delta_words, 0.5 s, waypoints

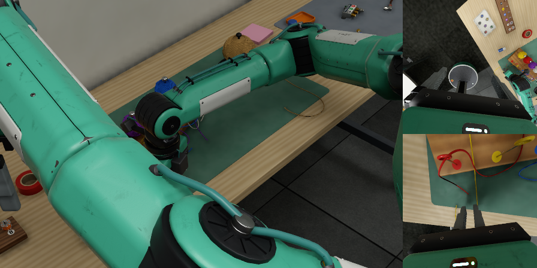R -118 928 882, 0 100 0, 45 0 89, 17. L -247 505 534, 0 100 0, 1 0 100, 110. Camera 1763, -4 66 75, 100 5 0

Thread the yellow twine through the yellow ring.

R left 1 down 2 near 18 ccw 38 L right 0
